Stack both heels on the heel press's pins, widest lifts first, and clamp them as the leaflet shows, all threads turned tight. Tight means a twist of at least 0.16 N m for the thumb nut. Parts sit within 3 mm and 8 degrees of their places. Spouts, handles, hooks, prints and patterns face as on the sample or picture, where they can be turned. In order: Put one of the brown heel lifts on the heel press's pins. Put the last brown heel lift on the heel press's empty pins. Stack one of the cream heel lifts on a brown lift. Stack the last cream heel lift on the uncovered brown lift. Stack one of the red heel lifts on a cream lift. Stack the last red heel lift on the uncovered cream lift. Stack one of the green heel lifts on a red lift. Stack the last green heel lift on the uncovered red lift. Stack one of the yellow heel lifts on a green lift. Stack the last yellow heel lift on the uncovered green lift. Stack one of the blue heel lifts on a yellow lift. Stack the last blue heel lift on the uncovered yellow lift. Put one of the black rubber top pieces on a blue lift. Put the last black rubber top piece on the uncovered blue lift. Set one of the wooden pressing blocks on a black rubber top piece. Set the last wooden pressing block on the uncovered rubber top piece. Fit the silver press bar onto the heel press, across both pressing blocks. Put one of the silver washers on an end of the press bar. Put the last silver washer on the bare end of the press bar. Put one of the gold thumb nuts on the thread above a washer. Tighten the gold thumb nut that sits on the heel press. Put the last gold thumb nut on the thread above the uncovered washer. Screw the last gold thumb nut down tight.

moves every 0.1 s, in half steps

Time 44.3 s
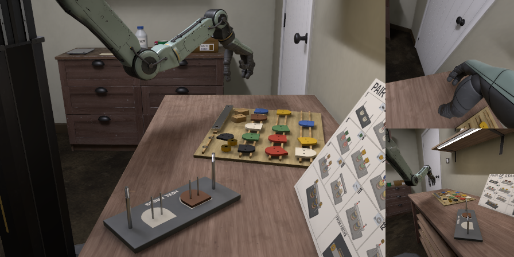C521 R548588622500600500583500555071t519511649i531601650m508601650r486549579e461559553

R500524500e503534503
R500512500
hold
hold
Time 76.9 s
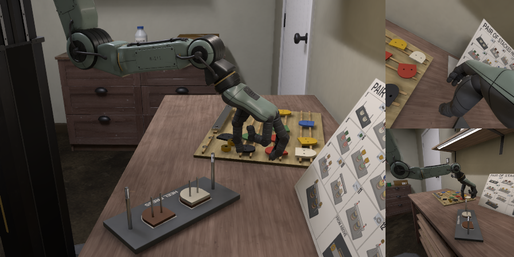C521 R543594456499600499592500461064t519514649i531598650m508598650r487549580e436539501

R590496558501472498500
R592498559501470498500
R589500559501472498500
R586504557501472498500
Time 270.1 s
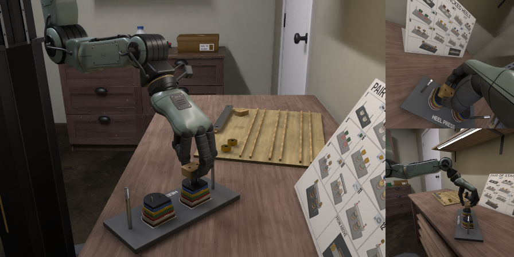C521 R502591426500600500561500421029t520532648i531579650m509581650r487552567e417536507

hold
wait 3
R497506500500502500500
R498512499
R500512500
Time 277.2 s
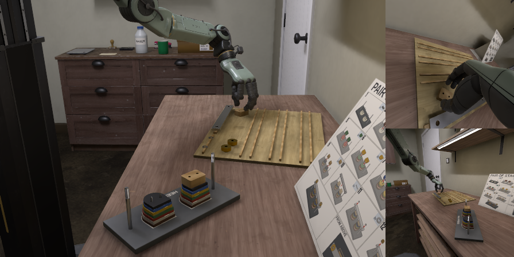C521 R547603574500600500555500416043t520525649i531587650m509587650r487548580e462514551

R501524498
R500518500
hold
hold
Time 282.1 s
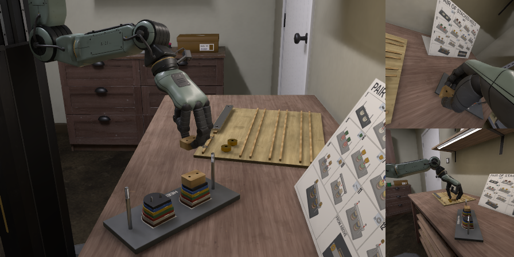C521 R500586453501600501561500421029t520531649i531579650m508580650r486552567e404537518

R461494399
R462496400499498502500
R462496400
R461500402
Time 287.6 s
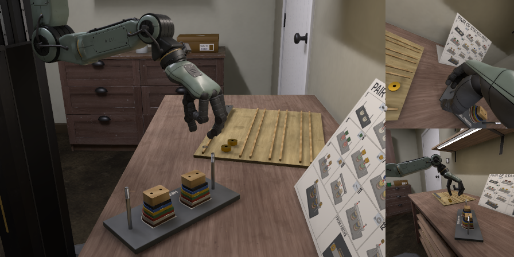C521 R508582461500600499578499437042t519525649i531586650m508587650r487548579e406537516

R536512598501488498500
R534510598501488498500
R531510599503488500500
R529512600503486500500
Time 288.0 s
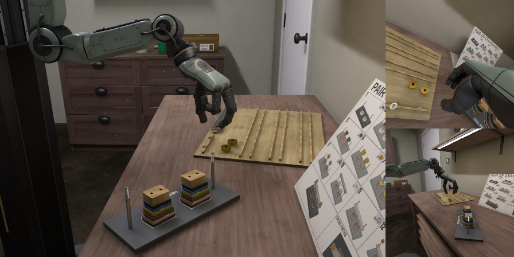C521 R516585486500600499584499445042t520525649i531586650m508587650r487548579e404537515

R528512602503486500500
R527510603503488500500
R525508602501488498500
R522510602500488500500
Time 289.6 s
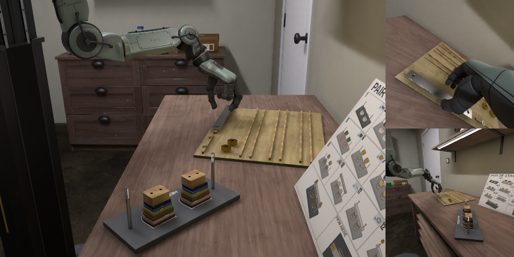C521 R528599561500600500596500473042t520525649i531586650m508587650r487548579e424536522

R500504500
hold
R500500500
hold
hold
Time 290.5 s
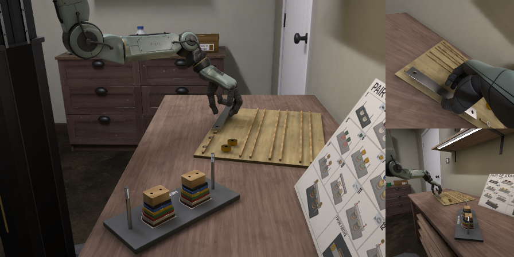C521 R529605561500600500596500473037t520528648i531584650m508584650r487548580e424536522

R498524499i500501500m499500500r500500501
R500518500m500500499
R500510500
hold
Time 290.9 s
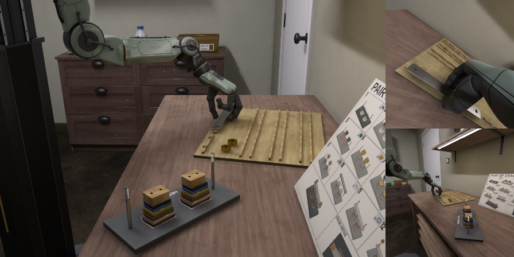C521 R529608561500600500596500473037t520528649i531584650m508584649r487548580e425535522

hold
Rt500503500i500497500m500497500
Rt500504500i500495500m500496500
Rt500504500
Rt500504500i500495500m500496500
Rt500504500i500495500m500496500
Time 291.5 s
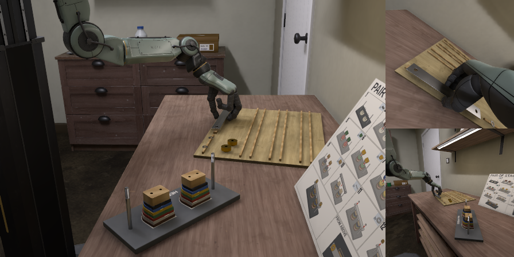C521 R529608561500600500596500473028t520533649i531579650m508580649r487548580e425535522

Rt500504500i500495500
Rt500499500i499500500m500499501
Rt500509498i499496499m500497499r500500498
Rt501518495i499491497m499493497r500500496
Rt502526492i499487496m499490495
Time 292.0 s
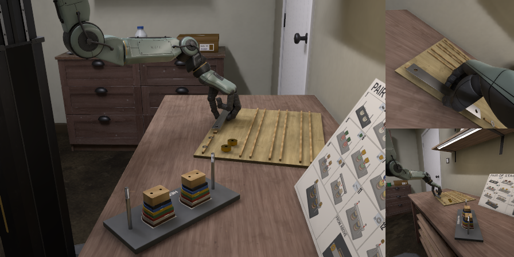C521 R529608561500600500596500473023t520535648i531577650m508577649r487548577e425535522

Rm499490496r500500496
Ri498487496m500489496r500500497
Rr500500497
Rr500501497
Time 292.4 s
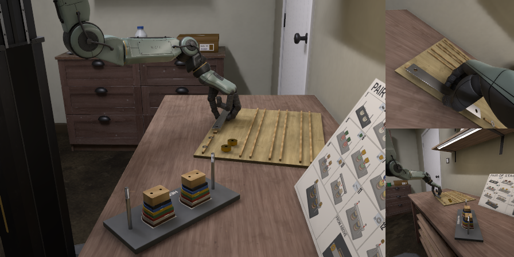C521 R529608560500600500596500473022t520535648i531576650m509577649r487548573e425535522

R500500500t503525492r500501497
R500492500
R500480500r500501497
R501468496
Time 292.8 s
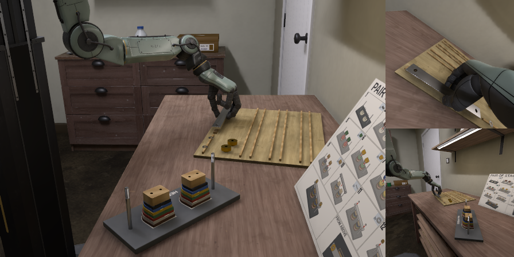C521 R529606560500600500596500473022t520535648i531576650m509577649r487550570e424536522

R498462487500502500500
R495458469500504500500r500501498
R492458445500506500500
R489464424500508500500
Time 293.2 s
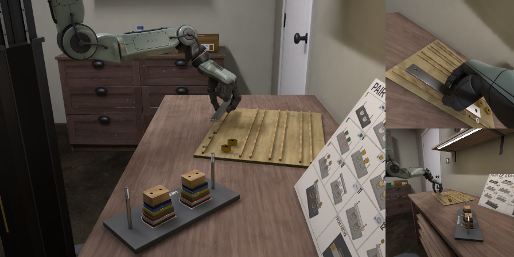C521 R527597551500600500595500470022t520535648i531576650m509577649r487551568e421536519

R485470407500512500500
R483474400500512500500
R482478399500512500500
R480480398497512500500
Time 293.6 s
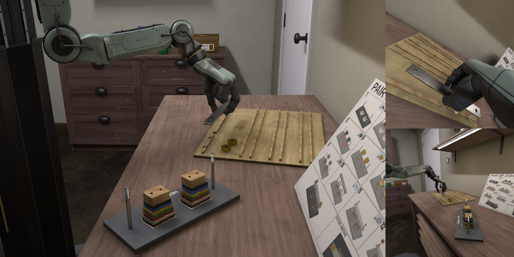C521 R524592529500600501592500461022t520535648i531577650m509577649r487551567e412537514

R480482398497512500500
R480482398500512500500
R478484398500512500500
R475484398497514500500
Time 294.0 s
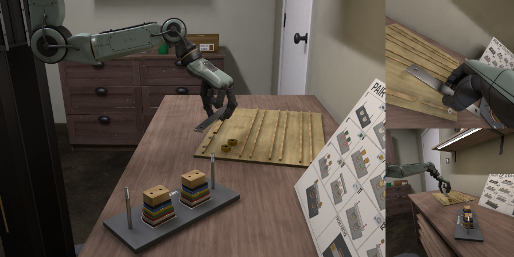C521 R519589506500600501588501453022t520535648i531576650m509577649r487551567e405537514

R475484398497514500500
R475482398497512500500
R473484400497512500500
R473484400497512500500
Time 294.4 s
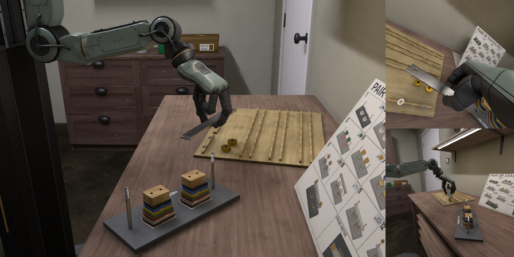C521 R513586483500600501583500445022t520535648i531576650m509577649r487551567e402537515

R472482398497512500500
R471482400498512499500
R469482401500512500500
R468482400499514502500
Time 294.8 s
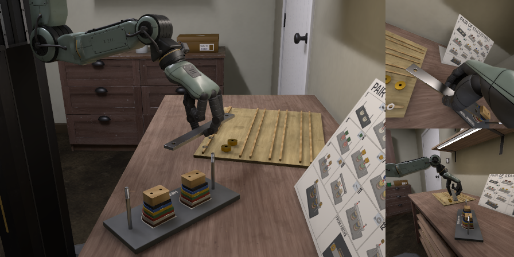C521 R508583464501600501579500438022t520535648i531576650m509577649r487551567e405537517

R468484400497514500500
R466486402497512500500
R464486402499512502500
R464488402499512502500
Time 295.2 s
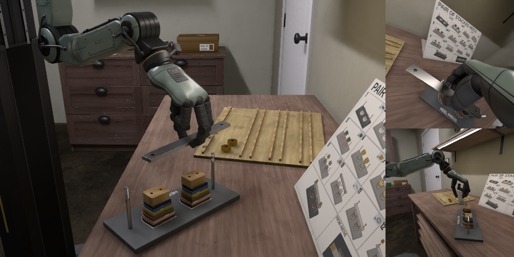C521 R500580441501600501572500431022t520535648i531576650m509577649r487551567e410537514

R465494406499512502500
R468500419499510502500
R471508432497508500500
R480512453497506500500
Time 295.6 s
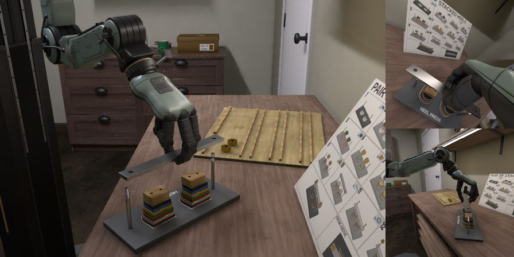C521 R492581421501600501566500425022t520535648i531576650m509577649r487551567e415537507

R491512476
R497510492499502502500
R500506497
R500502500
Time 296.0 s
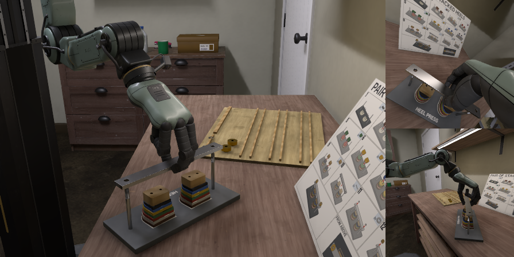C521 R492584419500600500565500424022t520535648i531576650m509577649r487551567e416536506

hold
hold
R500496500
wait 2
R499498502
R497500503501502498500
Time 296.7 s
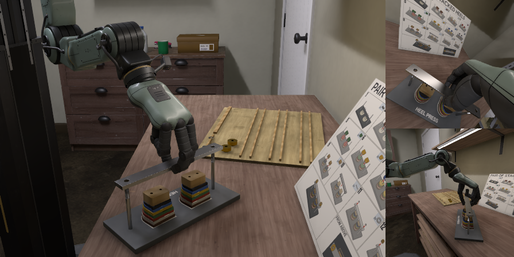C521 R492584419500600500565500424022t520535648i531576650m509577649r487551567e416536506

hold
hold
hold
R499500502
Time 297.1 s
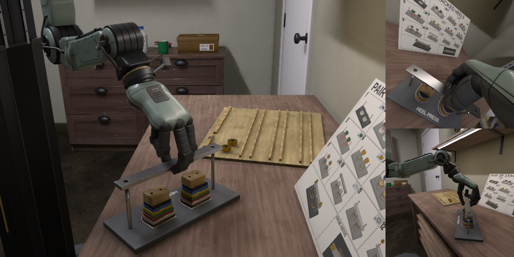C521 R491584419501600501565500424022t520535648i531576650m509577649r487551567e416536506

R497502503
R497504503500502500500
R499504502
R500504503
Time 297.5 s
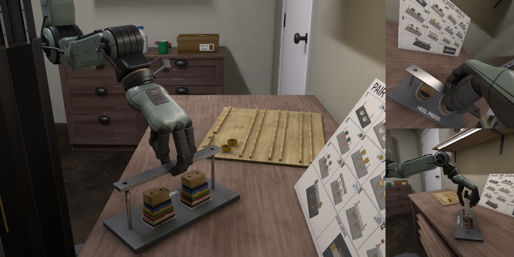C521 R491586419500600501564500423022t520535648i531576650m509577649r487551567e415536507

R502504501
R500506500t504524492m499488495r500501500
R500508500
R500508500500500500500
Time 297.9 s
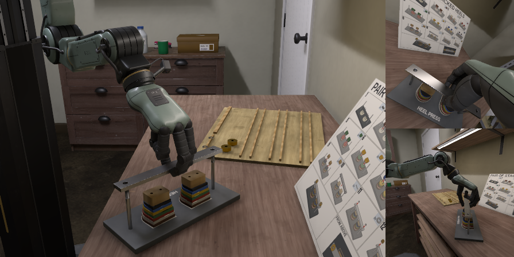C521 R491586419501600500564500423022t520535648i531576650m508577649r487552567e415536507

hold
hold
hold
hold
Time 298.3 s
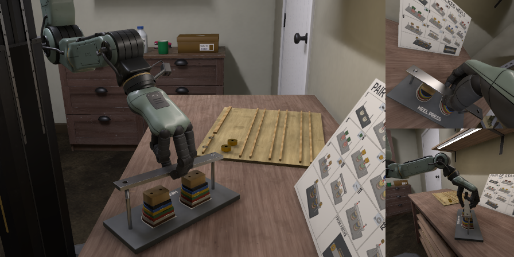C521 R491588419501600500564500423022t521535649i531577650m508576649r487552567e415537507

hold
R500490500
R500484500
R499482502
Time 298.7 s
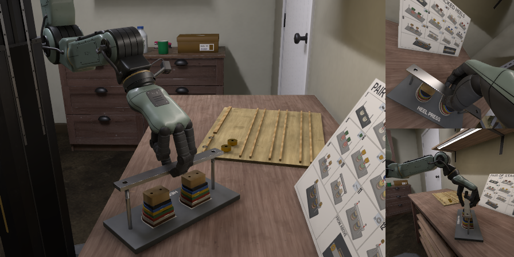C521 R491586419501600500564500423022t521535649i531577650m508576649r487552567e415537507

R499482502
R500486500
hold
hold
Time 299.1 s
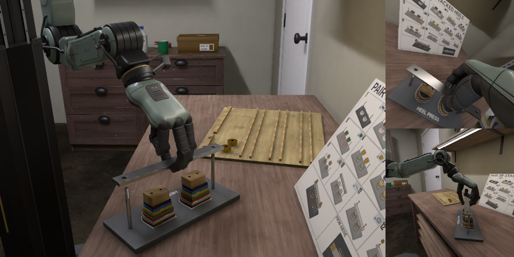C521 R491584419501600500564500423022t521535649i531577650m508576649r487552567e415536507

hold
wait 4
R500498500502498501500
hold
R498498499t502525492m499490496
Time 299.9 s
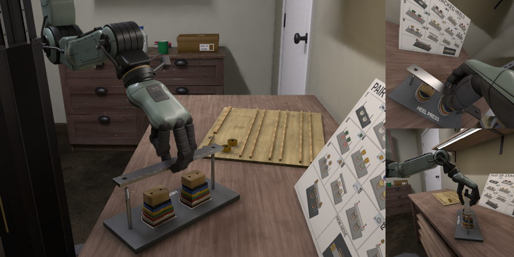C521 R491584419500600501565501424022t521535649i531577650m508576649r487552567e416536506

R497498500502498501500
hold
hold
R498498499502498501500
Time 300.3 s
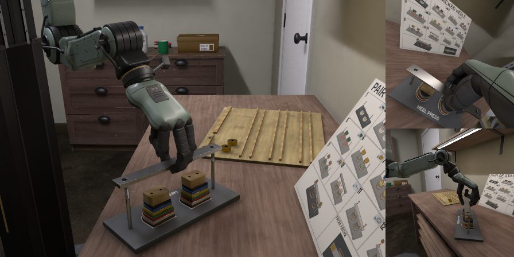C521 R491584419499600502566502425022t520535649i531577650m508577649r487552567e416536506

hold
R500498500
R499500502
R499502502
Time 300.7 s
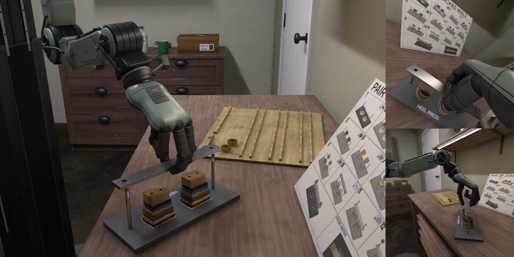C521 R491585419499600503566503425022t520535649i531577650m508577649r487552567e416536506

R500504500
R500504500
hold
hold
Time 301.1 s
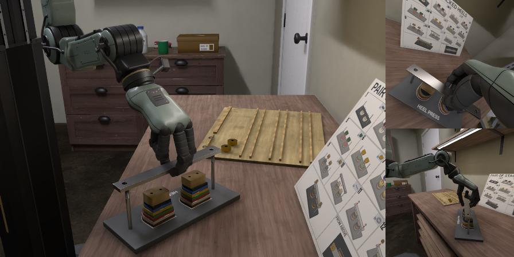C521 R491586419499600503566503425022t520535649i531577650m508577649r487552567e416536506

R500504500
R500508500
R499514502
R499520502
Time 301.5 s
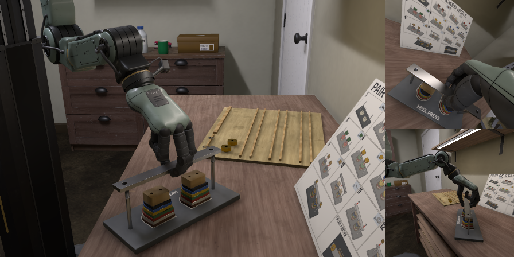C521 R491586419500600502566502425022t520535649i531576650m508576649r487552567e416536506

R497522500
R497524500503498503500
R499524502
R505508497t500519493i499491497m500494498
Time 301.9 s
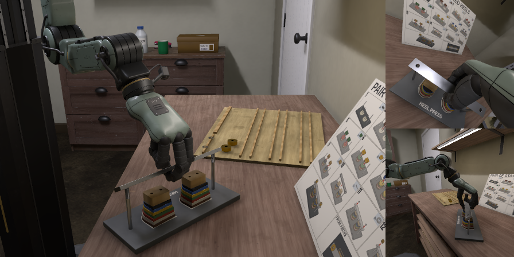C521 R490591420498600503567504426004t521544647i530568647m507567645r486552567e416536506

R504498498t500517494i499494499
Rm500498500
R503498497i499494499
Rt501517494i499491497m500498500
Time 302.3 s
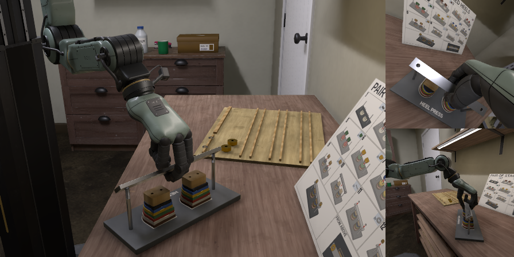C521 R490591420498600503567504425001t520546646i529567648m508565645r487552567e416536506

R502500494t501517494i499492498m500498500
R502500494t501517494m500497500
R505498494t501517494i500497500
R505500494t500517494m500496499
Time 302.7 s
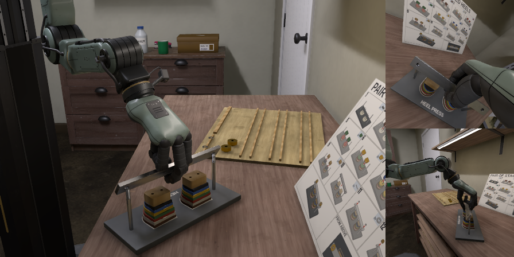C521 R490592420498600503567504426000t520548646i529563647m508564646r487552567e416536506

Ri500496499m500495498
Rt501517494
Ri499495498m499495497
Rm499495497
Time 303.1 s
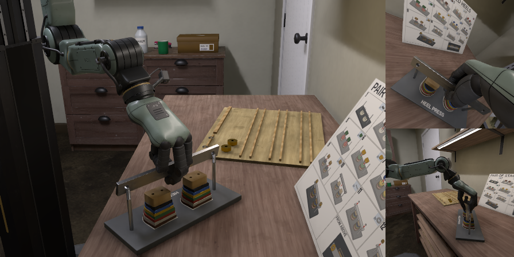C521 R490593420498600503567504426000t520550646i530563648m508562646r486552567e416536506

Rm499494497
R501492498t501516494
R499490502
R497488503i499494498
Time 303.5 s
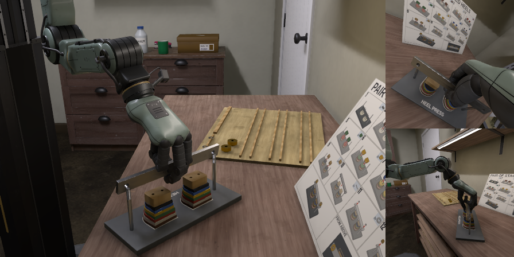C521 R490592420499600503567503426000t520552646i530564648m507562646r486552567e415536506

R496486505i499493498m500494497
R496484505t501513495m500493497
R496480505m500492496
R496476505t500514495
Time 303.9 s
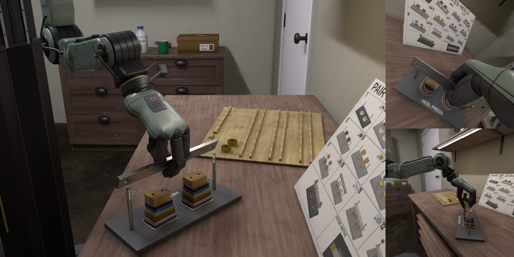C521 R489589421499600503567503426000t520551646i530563648m508562646r486552567e415537507

R497472503i499493498
R499474502t500515494m499495498
R500478500i498492497
R500486500t500516494
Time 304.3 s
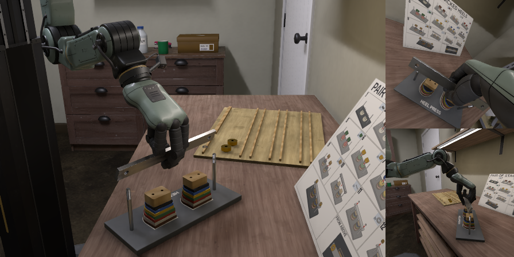C521 R489584421499600503567503426000t519552646i530563649m507562647r486552567e415537507

R500492500
hold
Ri499491497m500493497
hold
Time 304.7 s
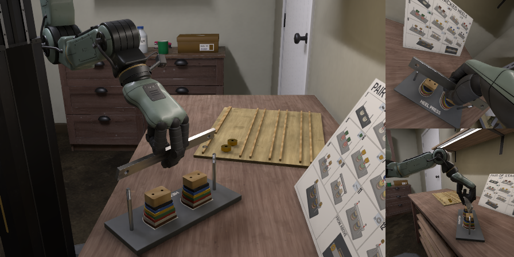C521 R489584421499600503567503426000t519552647i531563649m508562647r486552567e415537507

Ri498491497
Rt501517493
R499494502
R499490502
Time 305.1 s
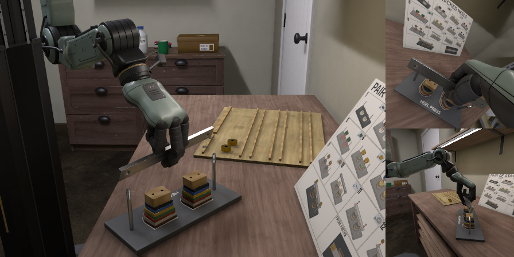C521 R489583421499600503567503426000t519552647i530563649m508562647r486552567e415537507

R500488500i498491496
R500490500
R499490502
R500488503
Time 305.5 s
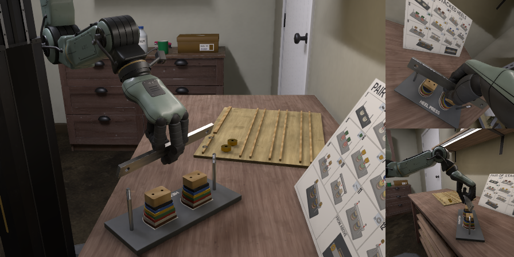C521 R489582422499600503567503426000t519552647i530562649m508562647r486552567e415537507

R500488503
R502488504
R502488507500498500500
R505490510500496500500
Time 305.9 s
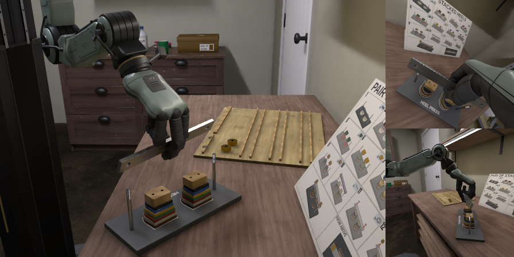C521 R489580423498600503567503426000t519552647i530562649m508562647r486552567e415537507

R507490514500494500500
R505490518500494500500
R509490526498492499500
R514492536498488499500
